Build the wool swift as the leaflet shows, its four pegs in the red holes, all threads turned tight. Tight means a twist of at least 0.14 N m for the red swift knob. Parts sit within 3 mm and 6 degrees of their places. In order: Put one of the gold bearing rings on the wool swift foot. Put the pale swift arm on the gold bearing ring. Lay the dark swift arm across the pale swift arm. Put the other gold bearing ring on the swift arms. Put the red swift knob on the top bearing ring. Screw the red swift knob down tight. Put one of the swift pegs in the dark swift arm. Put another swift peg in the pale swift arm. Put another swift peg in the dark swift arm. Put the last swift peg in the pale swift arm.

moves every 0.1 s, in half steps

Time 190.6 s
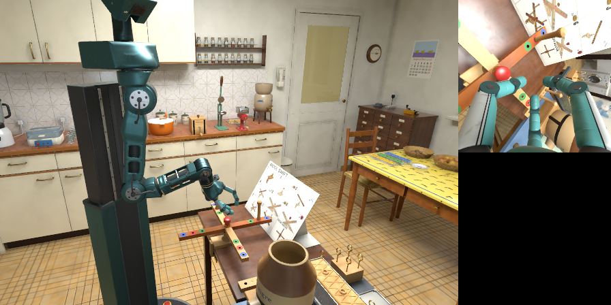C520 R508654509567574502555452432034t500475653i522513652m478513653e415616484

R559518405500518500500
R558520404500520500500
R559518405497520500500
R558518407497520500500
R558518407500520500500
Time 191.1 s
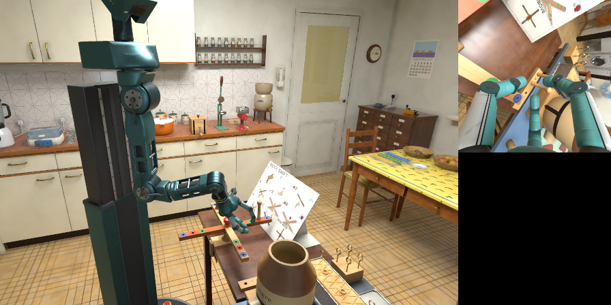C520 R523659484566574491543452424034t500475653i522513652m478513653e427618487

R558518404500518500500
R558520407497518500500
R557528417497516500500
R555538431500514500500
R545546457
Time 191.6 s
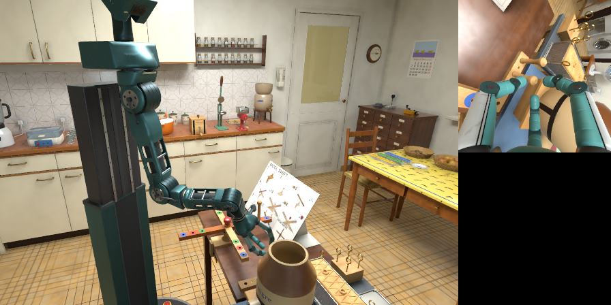C520 R538666462564574482532452418034t500475653i522513652m478513653e444616482

R533548479500504500500
R521538492
R513524498
R506510500
hold
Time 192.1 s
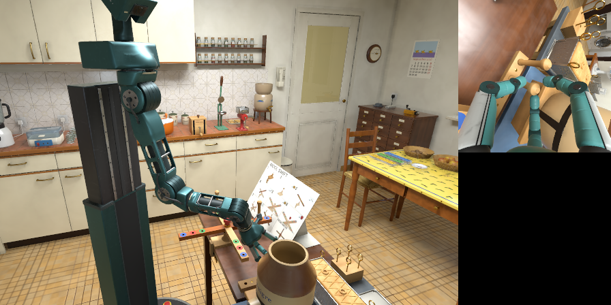C520 R543674460564574481531452418034t500475653i522513652m478513653e450615479

R500500500
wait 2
Rt500503500i498499501m503498500
Rt500505500i497498501m505497500
Rt500505500i496498500
Rt500505500i495497500m505497500
Rt500505500i495497500m505497500
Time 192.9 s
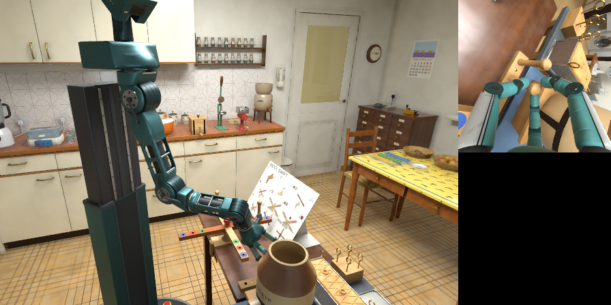C520 R543674460564574481531452418023t500481653i518510653m483510653e450615479

Rt500505500i495497500m505497500
Rt500501500i495497500m501499500
Rt500504498i495497497m505497497
Rt500510495i488493493m513492492
Rt500513494i485491491m517490490
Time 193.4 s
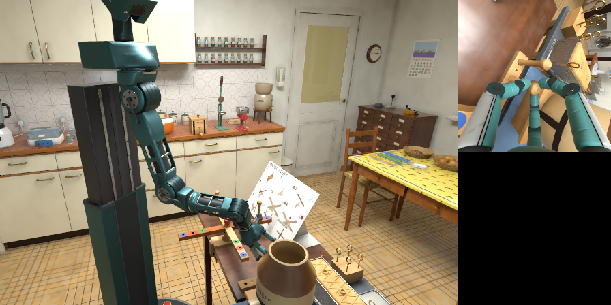C520 R543674460564574481531452418018t500483652i514508652m485509653e450615479

Ri486492492
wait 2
R500484500
R499468501
R493452510500504500500
R483442522500510500500
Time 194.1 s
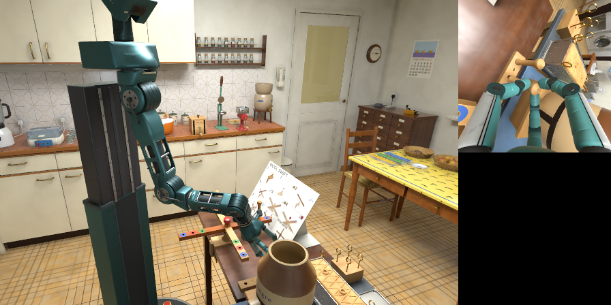C520 R542668461564574480531452418017t500483652i514508652m485509652e448615480

R465436541500514500500t500513494i485492492m516490491
R450436558500514500500t500514493i483490490m518489489
R441440565500514500500t500516492i482489489m520488488
R434446567500516500500i481489488m521487487
R424456563500518500500m521487487
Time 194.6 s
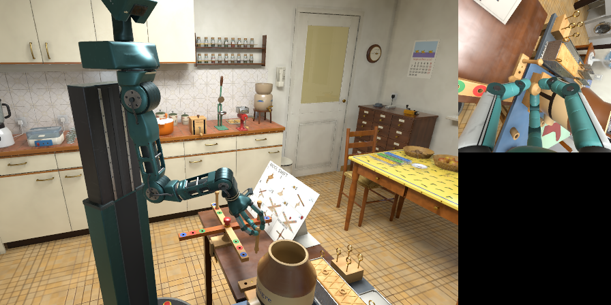C520 R529652475560575472520452415017t500483652i514508652m485509652e434617486

R416466562501518499500m521487487
R411478556501518499500
R408486554500516500500
R403494550500516500500
R402502546500516500500
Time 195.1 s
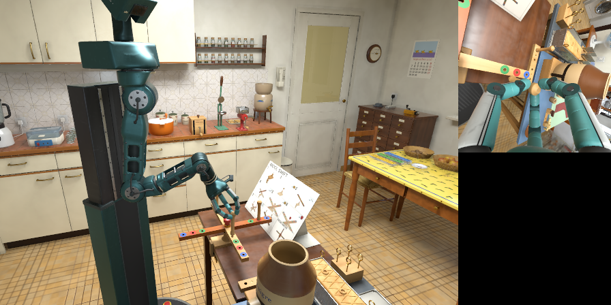C520 R505646490555574462505452413017t500483652i514508652m485509652e412616484

R399508543500516500500
R400512541500514500500t500514493i484491491m518489490
R407512537503514500500t500512494i486492492m516490491
R412512534501514501500t500514493i484491491m517488490
R418512534501512501500t500516492i482490489m520487488
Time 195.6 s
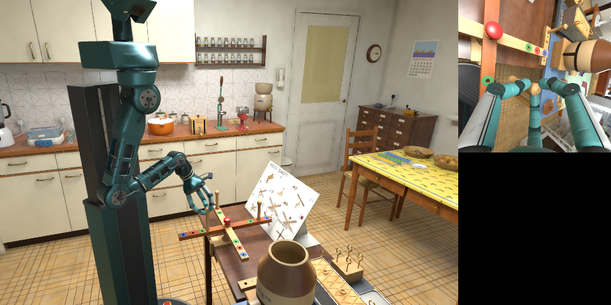C520 R479648499550574455493452413017t500483652i514508652m485509652e406610462

R422512532501512501500i481489488m520487487
R435510527501510501500m520487487
R453506522501508501500m520487487
R472504513m520487487
R487502505t500512494i487493493m514490492
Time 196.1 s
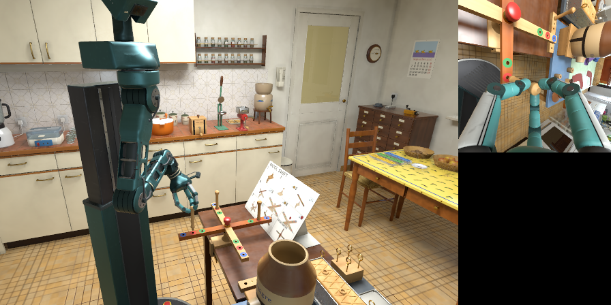C520 R464650505547574452486452413017t500483652i514508652m485509652e422611454

Rm514490492
Rm514490492
Rm514490492
Rm514490492
Rm514490492
Rm514490492
Rm514489492
R500502500499500499500m514489492
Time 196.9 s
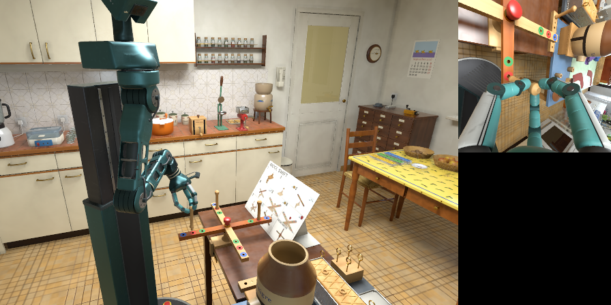C520 R464650505546574452487452413017t500483652i514508652m485509652e422611454

R501504501498500496500m514489492
R501508501498500496500m514489492
R500512500m514489492
R500516500m514489492
R499518499m514489492
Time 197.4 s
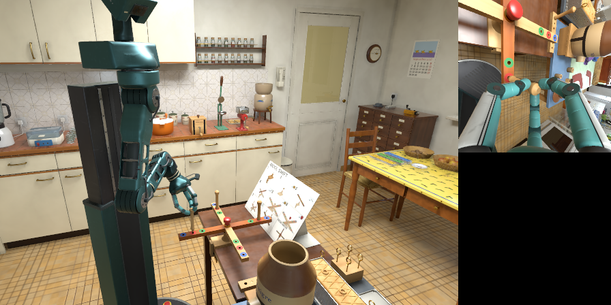C520 R464653505548573451485452414017t500483652i514508652m485509653e423611454

R499518499m514489492
R500518500m514489492
R500516500m514489492
R500512500m514489492
R500508500m514489492
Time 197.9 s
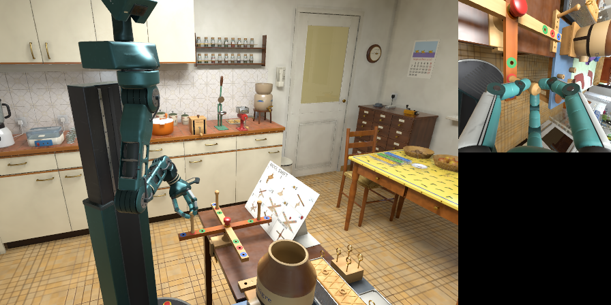C520 R464657505548573451485451414017t500483652i514508652m485509653e423610453

Rm514489492
Rm514489492
Rm514489492
Rm513489492
Rt500505498i494497497m507495497
Rt500499500i500500501m500500501
Ri501500500m499501500
Rt500499500i501501500m499501500
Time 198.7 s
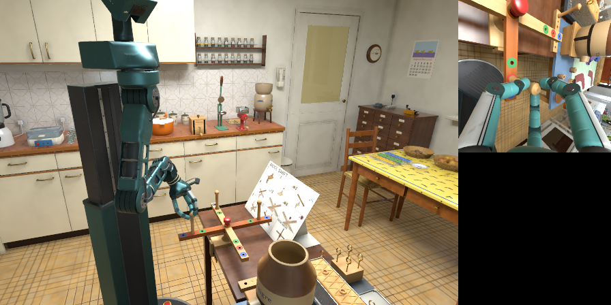C520 R464657505548573451485452414021t500481653i516509653m484509654e423610453

Rt500498499i502501499m498501499
Rt500497499i503502499m497501499
Rt500493500i506503500m495503500
Rt500495500
Rm497502500
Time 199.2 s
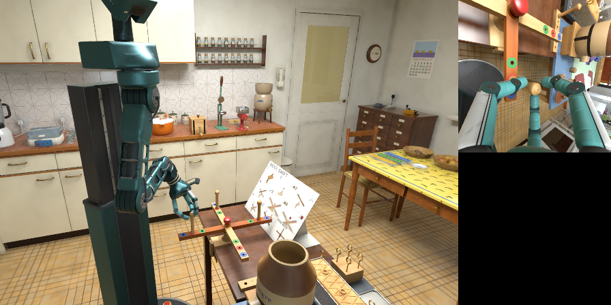C520 R464657505548573451485452414032t500475652i520512652m479512653e423610453

Rt500499500
hold
hold
R493484507
R489470512
R496464510500496500500
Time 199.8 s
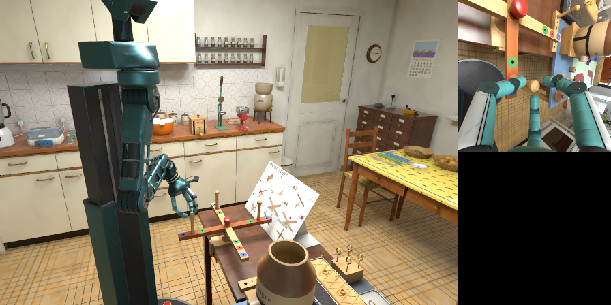C520 R463654507548573451486452414034t500475652i522513653m478513653e425611454

R511468502500492500500
R538476486500490500500
R561484469500490500500
R572488463500490500500
R575490463499490499500
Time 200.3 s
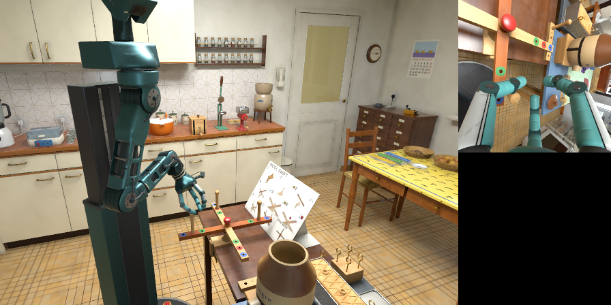C520 R474649502551574456493452413034t500475652i522513653m478513653e411610456

R575494463499488499500
R578496462499488499500
R582498461500488500500
R590500455500486500500
R597502450500484500500
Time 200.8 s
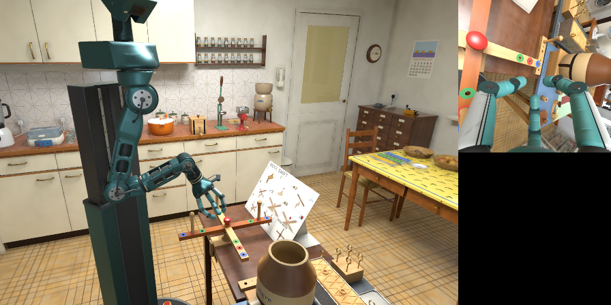C520 R495648492555574462503452412034t500475652i522513653m478513653e403613479

R600504447499484499500
R600508447497484500500
R598514449499484501500
R598516449499484501500
R598520449500484500500
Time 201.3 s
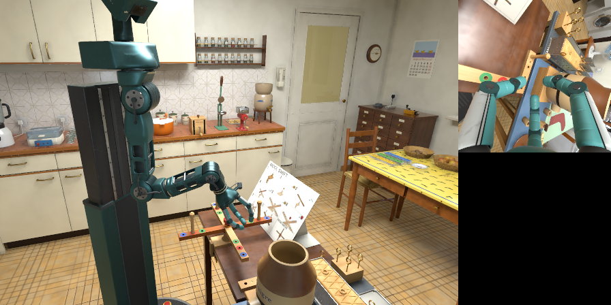C520 R522651479560574470516452414034t500475652i522513653m478513653e426618487

R597522450500484500500
R591524453499486501500
R586526456499488501500
R569528466500488500500
R547528475500490500500
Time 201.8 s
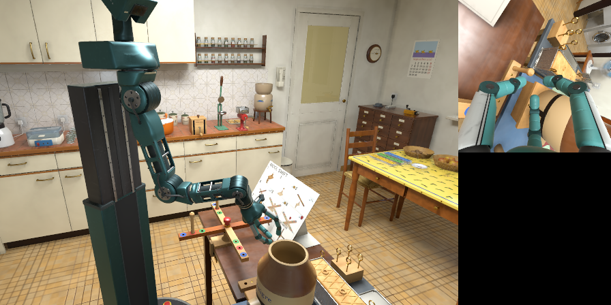C520 R545658467563574478528452417034t500475652i522513653m478513653e450615482

R529538486500492500500
R522550490
R522554493500498500500
R525550493
R521538495
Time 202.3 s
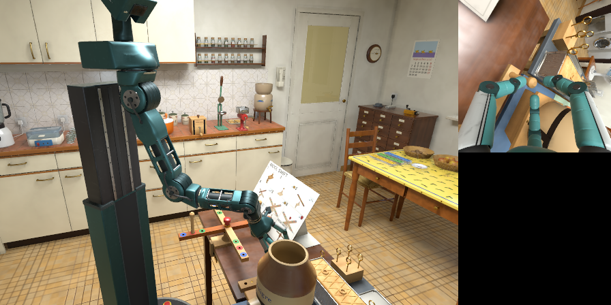C520 R552670465564574481531452418034t500475652i522513653m478513653e458612479

R514526497
R507512498
hold
hold
hold
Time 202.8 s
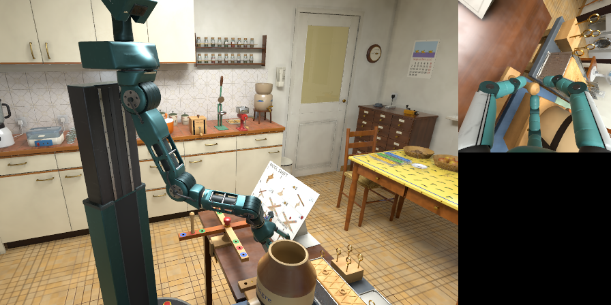C520 R554673464564574481531452418034t500475652i522513653m478513653e460611478

Rt500501500i498499500m502499500
Rt500504500i495497500m505497500
hold
Rt500504500i495497500m505497500
Rt500504501i495497500m505497500
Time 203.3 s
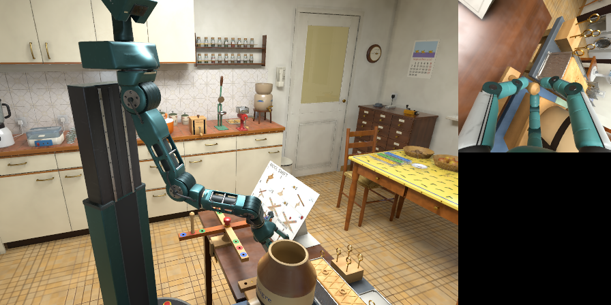C520 R554673464564574481531452418024t500479652i517510653m483510653e460611478

Rt500504501i495497500m505497500
Rt500505500i495497500m505497500
Rt500503498i496498498m504498498
Rt500509495i489493493m512493493
Rt500514493i481489488m519489488
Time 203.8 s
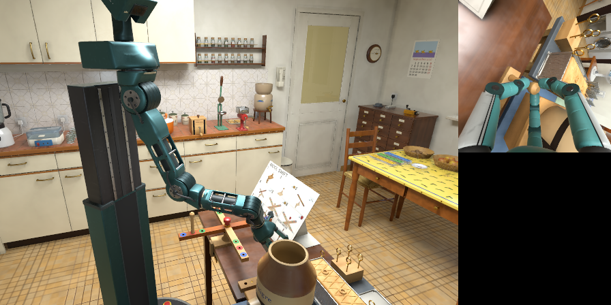C520 R554673464564574481531452418018t500481652i514508652m485508653e460611478

Rt500517492i480488487m521488487
hold
hold
R500486500
R500470500m520488487
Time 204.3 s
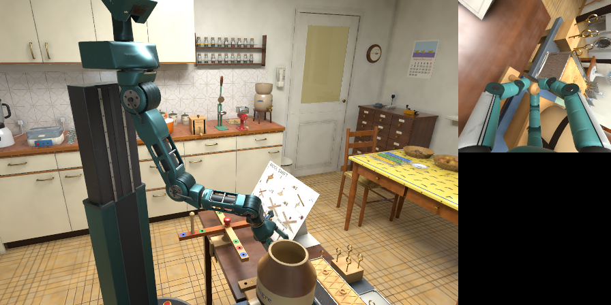C520 R554672464564574481531452418017t500482652i513508652m486508652e460611478

R490456505
R478448510
R456446519
R433446529
R418450534
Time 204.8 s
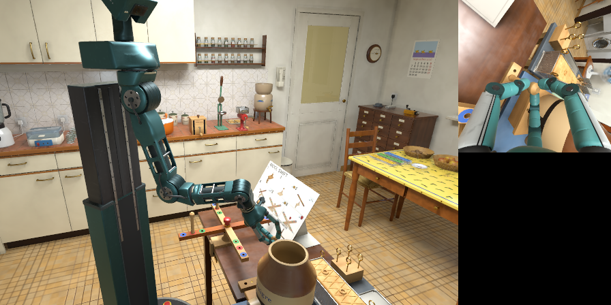C520 R543658469564574481531452418017t500482652i513508652m486508652e450615481

R414454535
R410462537
R410470537
R417482535
R428492532
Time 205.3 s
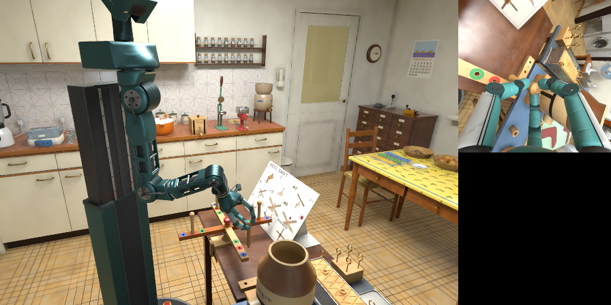C520 R520650478564574481531452418017t500482652i513508652m486508652e429618487

R447500522
R465504514
R483502506
hold
hold
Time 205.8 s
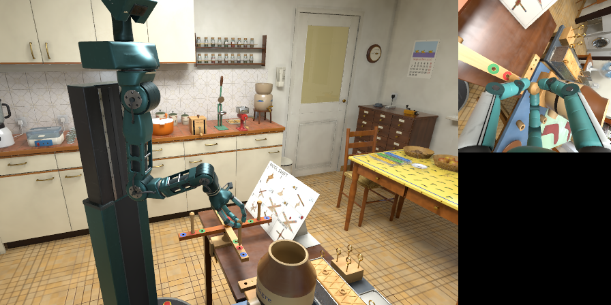C520 R514650481564574481531452418017t500482652i513508652m486508652e420617489

hold
hold
R499504501
R500506503
R500510503
R500514500
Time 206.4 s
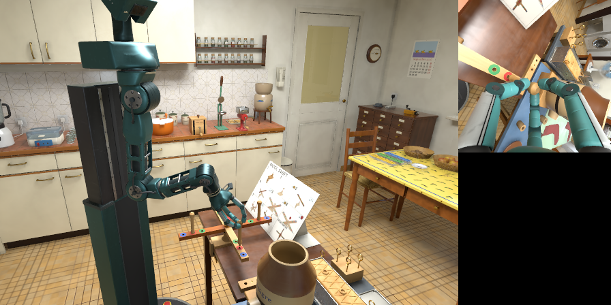C520 R514651481564574481531452418017t500482652i513508652m486508652e419617489

R500516500
R500518500
R499518501
R497516500
R500512500
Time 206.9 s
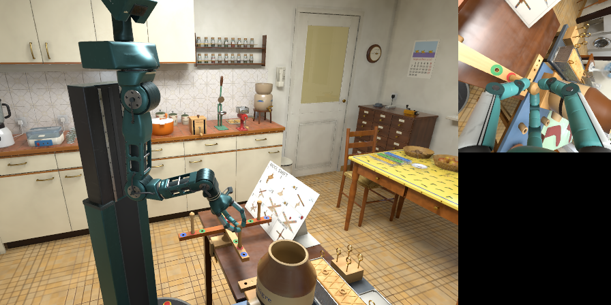C520 R514656481564574481531452418017t500482652i513508652m486508652e418617489

R500510500
hold
Rt500516492i482489489m519487487
Rm519487487
Rm519487488
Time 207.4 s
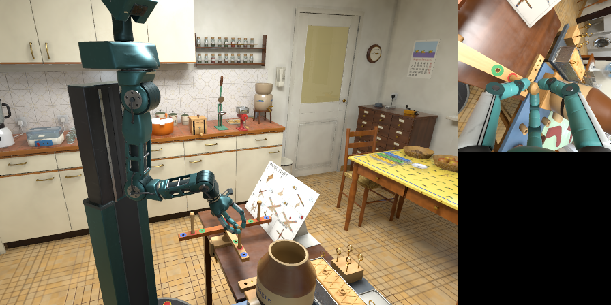C520 R514657481564574481531452418017t500482652i513508652m486508652e418617489

Rm519487488
Rm519487488
Rm519487488
Rt500508496i490494495m510493494
Rt500500501i499500500m501500500
Rt500499500i501500500m499500500
Rt500499500i501501500m499501500
Rt500498499i502501499m499501499
Rt500498499i502501499m498501499
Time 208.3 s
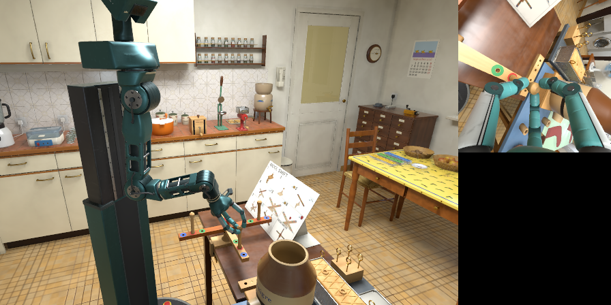C520 R514657481564574481531452418022t500479653i515509652m484509653e418617489

Rt500493500i507504500m493504500
Rt500495500m494503500
Rt500498500
hold
Rt500501500
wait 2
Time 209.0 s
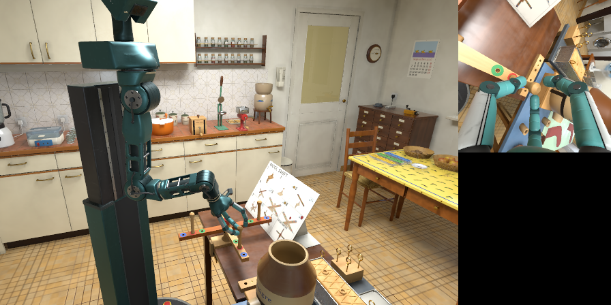C520 R514657481564574481531452418034t500475652i522513653m478513652e418617489

R493486502
R483470506
R468456517
R457448529
R452450538
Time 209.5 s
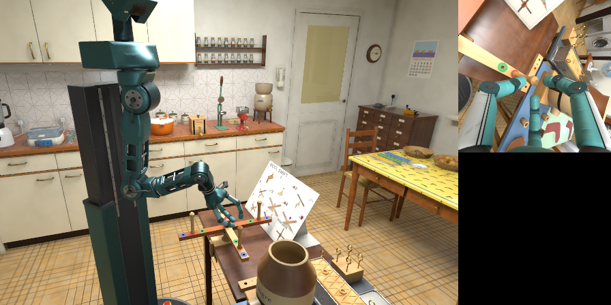C520 R508648485564574481531452418034t500475652i522513653m478513652e413616489

R454458542
R465470536
R477482525
R489492512
hold
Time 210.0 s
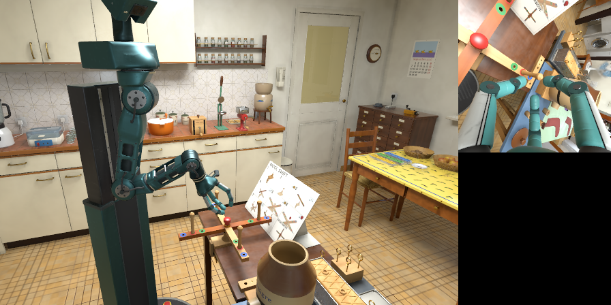C520 R499641493564574480531452418034t500475652i522513653m478513652e407615486

hold
R500500500
hold
hold
hold
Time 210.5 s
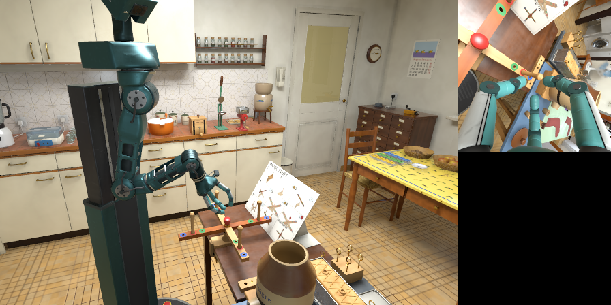C520 R499641493564574481531452418034t500475652i522513653m478513652e407615486

hold
hold
hold
hold
hold
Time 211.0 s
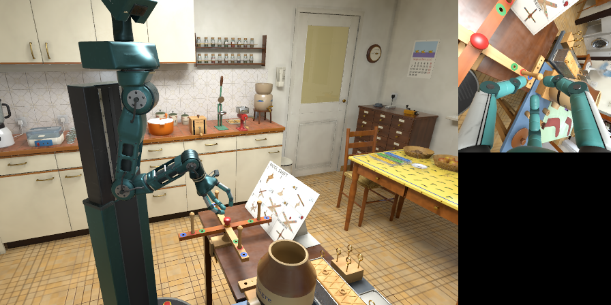C520 R499641493564574481531452418034t500475652i522513653m478513652e407615486

done
